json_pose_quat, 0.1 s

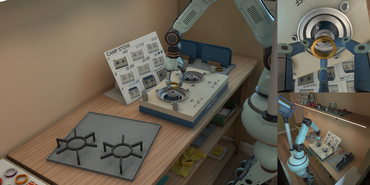R 421 125 960, 0 0 -100, 86 51 -1, 50, tips 0 -33 147, 29 17 146, -29 17 146. Base. Camera -259 1364 1714, 51 -71 -49, -82 -57 -4
{"arm": {"position": [0.421, 0.125, 0.960], "rotation": [0.001, -0.495, -0.869, 0.003], "gripper": 0.050, "thumb": [0.000, -0.033, 0.147], "index": [0.029, 0.017, 0.146], "middle": [-0.029, 0.017, 0.146]}, "base": [0.000, 0.000, 0.000]}

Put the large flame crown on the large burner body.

{"arm": {"position": [0.421, 0.129, 0.960], "rotation": [0.002, -0.495, -0.869, 0.001], "gripper": 0.036, "thumb": [0.000, -0.023, 0.144], "index": [0.018, 0.012, 0.142], "middle": [-0.017, 0.011, 0.142]}}
